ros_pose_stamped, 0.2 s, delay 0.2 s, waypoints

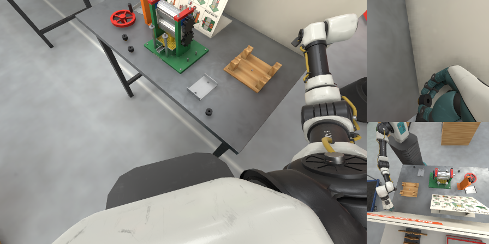R 497 -710 54, -14 -42 -90, 95 -32 0, 17, tips 16 32 123, 23 64 125, 6 65 125, -10 40 60, -21 40 54. Base. Camera 97 -22 550, 39 -12 -91, -25 -97 2
pose: {position: {x: 0.4969, y: -0.7101, z: 0.0543}, orientation: {x: 0.791, y: 0.569, z: -0.182, w: 0.132}}
gripper: {position: 0.0172}
thumb: {thumb_x: 0.0162, thumb_y: 0.0321, thumb_z: 0.1235}
index: {index_x: 0.0234, index_y: 0.0635, index_z: 0.1248}
middle: {middle_x: 0.0059, middle_y: 0.0651, middle_z: 0.1245}
ring: {ring_x: -0.0096, ring_y: 0.0400, ring_z: 0.0597}
little: {little_x: -0.0211, little_y: 0.0397, little_z: 0.0540}
base: {forward: 0.0000, left: 0.0000, turn_left: 0.000}

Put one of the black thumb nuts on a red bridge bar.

pose: {position: {x: 0.5063, y: -0.6826, z: 0.0562}, orientation: {x: 0.791, y: 0.569, z: -0.182, w: 0.133}}
gripper: {position: 0.0018}
thumb: {thumb_x: 0.0162, thumb_y: 0.0501, thumb_z: 0.1165}
index: {index_x: 0.0224, index_y: 0.0545, index_z: 0.1218}
middle: {middle_x: 0.0059, middle_y: 0.0551, middle_z: 0.1205}
ring: {ring_x: -0.0096, ring_y: 0.0410, ring_z: 0.0567}
little: {little_x: -0.0211, little_y: 0.0407, little_z: 0.0520}
base: {forward: -0.0002, left: 0.0001, turn_left: -0.001}
